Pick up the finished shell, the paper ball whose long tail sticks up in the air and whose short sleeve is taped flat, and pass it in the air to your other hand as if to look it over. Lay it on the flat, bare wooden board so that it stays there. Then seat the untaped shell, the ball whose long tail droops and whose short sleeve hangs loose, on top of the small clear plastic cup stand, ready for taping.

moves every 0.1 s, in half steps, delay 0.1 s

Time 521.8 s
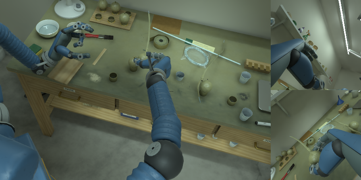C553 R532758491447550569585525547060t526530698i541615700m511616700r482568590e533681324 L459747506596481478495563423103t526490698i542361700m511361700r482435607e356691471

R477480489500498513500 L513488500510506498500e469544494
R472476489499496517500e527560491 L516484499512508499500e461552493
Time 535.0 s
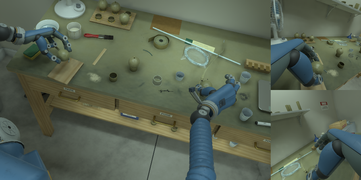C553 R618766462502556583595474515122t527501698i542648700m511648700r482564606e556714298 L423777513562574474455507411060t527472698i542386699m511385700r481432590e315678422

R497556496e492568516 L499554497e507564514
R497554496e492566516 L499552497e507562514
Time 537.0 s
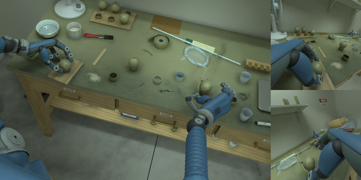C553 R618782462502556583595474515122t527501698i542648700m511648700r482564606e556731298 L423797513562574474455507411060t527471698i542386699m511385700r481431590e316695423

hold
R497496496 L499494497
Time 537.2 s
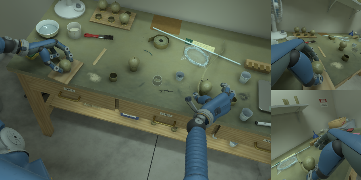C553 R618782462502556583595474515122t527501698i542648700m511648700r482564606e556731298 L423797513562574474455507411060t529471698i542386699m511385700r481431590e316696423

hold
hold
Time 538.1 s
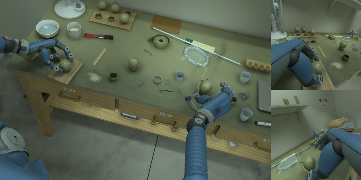C553 R618783463502556583595474516115t527505698i542645700m511645700r482564606e556731299 L423797513562574474455507411061t528472698i542385700m511385700r481431590e316695423

R499544562t499505500i500496500m500495500 Lt500503500i500496500m500496500e524486516
R498542559t500505500i500496500m500495500 L496492498t500508500i500490500m500490500r500502504
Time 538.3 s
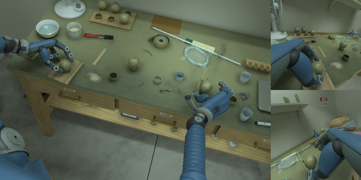C553 R618785467501556583595474516110t527507698i542643700m511642700r482564606e553734303 L423797513562574474455507411064t528473698i542384700m511383700r481431590e317694423

R496534549t500504500i500496500m500495500 L491486500t499514500i500483500m500483500r501503509e524484514
R496524536t500504500i500495500m500495500 L483476503t499519500i500478500m500478500r501504511e533474509
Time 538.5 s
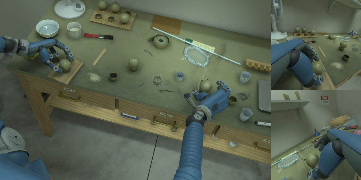C553 R618789472500556583595475517104t526510698i542641700m511639700r482564606e550739310 L423796513562574475455507411071t528476698i542380700m511379700r481432591e318693423

R496514522t500504500i500495500m500495500 L470462508t499512500r500502510e546458506
Rt500504500i500495500m500495500 L459444511t499506500r500501507
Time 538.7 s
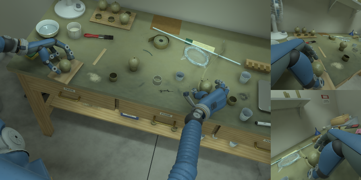C553 R618792476500556583595475517099t526512698i542638700m511636700r482564606e546742314 L422796513562574475455507411096t528487698i542366700m511365700r482435599e320691423

R497500501500502500500t500504500i500495500m500495500 L448426517r500500504
Rt500504500i500495500m500495500 L439408522r500500502
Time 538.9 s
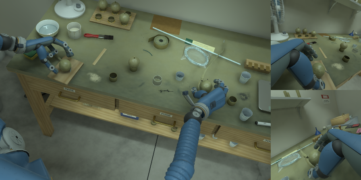C553 R618793478501556583595475516093t526515698i542635700m511633700r482564606e545744317 L419792514562574475455507411109t527493698i542358700m511358700r481436604e323687422

Rt500504500i500495500m500495500 L434394526r500500501
Rt500504500i500495500m500494500 L435386524e536458484
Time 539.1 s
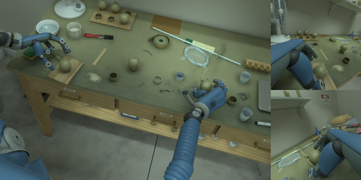C553 R618793478501556583595475516088t526517698i542631700m511630700r482564606e544745317 L415786516562574475455507411110t527493698i542358700m511357700r482436606e325683420

Rt500504500i500495500m500494500 L441388521e531466486
Rt500504500i500495500m500494500 L450398516e527474491
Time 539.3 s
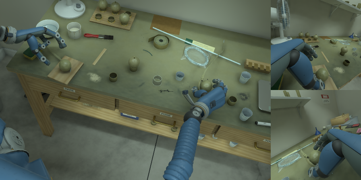C553 R618793479501556583595475516082t526519698i541628700m511626700r482564606e543745318 L409778518562574475455508411110t526493698i542358700m511357700r482436606e328679417

R495498493t500504500i500495500m500494500 L460414514e521482497
R495498493t500504500i500495500m500494500 L469432510e518488504
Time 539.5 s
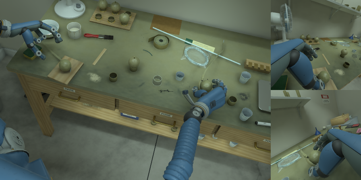C553 R618793479501556583595475516077t526521698i541625700m511622700r482564606e543745318 L405770520562574475455507411110t526493698i542358700m511357700r482436606e330676415

Rt500504500i500495500m500494500 L480452506e514496509
Rt501500500i500495500m501500500 L488472501e509500513
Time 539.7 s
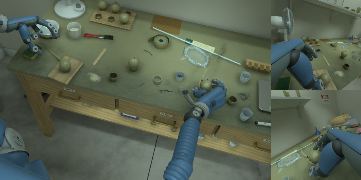C553 R619793479501556583595475516071t526523698i541622700m511619700r482564606e543745318 L403764521562574475455507411110t526493698i542358700m511357700r482436606e331674414

Rt500499500i500495500 L494484499e506506516
Ri500495500 Le503506517
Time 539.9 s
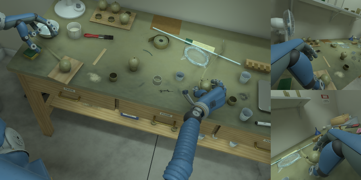C553 R618793479501556583595475516068t527525698i541619700m511617700r482564606e543745318 L401761522562574474455507411110t526493698i542358700m511357700r482436606e332673413

Ri500495500
Rt500505500i500499500m500497499
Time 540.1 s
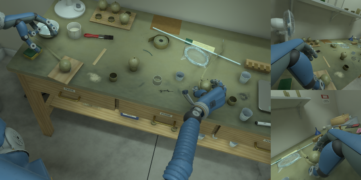C553 R618793479501556583595475516069t526523698i542616700m511618700r482564606e543745318 L401761522562574474455507411110t526493698i542358700m511357700r482436606e332673413

Rt500510499i500498499m499495498r500501496
Rt501513499i500496499m499494498r500500495
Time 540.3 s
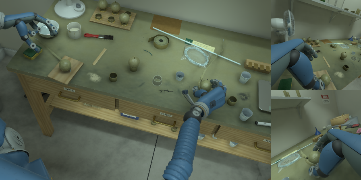C553 R618793479501556583595475516068t526523698i542615700m512618700r482564606e543745318 L401761522562574474455507411110t526493698i542358700m511357700r482436606e331673413

Rr500500495
Rt501510499i499493499m500494499r500500495
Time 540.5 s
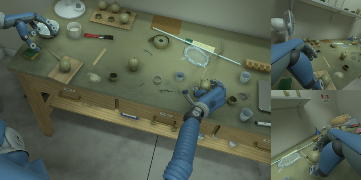C553 R618793479501556583595475516062t526528698i542616700m511616699r482565603e543745318 L401761522562574474455507411110t526493698i542358700m511357700r482436606e331673413

Ri499492499m500494499r500500495
Rr500501496
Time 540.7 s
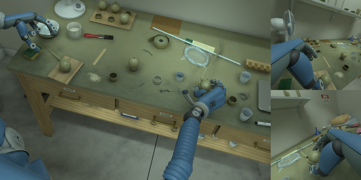C553 R618793479501556583595475516061t526529698i542615700m511615699r482565600e543745318 L401761522562574474455507411110t526493698i542358700m511357700r482436606e331673413

Rr500501496
Rt501510499r500501496
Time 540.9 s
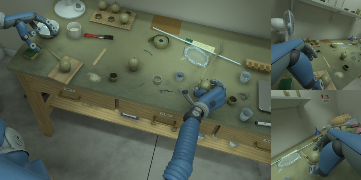C553 R618793479501556583595475516060t526528698i542614700m511614699r482565597e543745318 L401761522562574474455507411110t526493698i542358700m511357700r482436606e331673413

Rr500501496
R496496489 L502498496
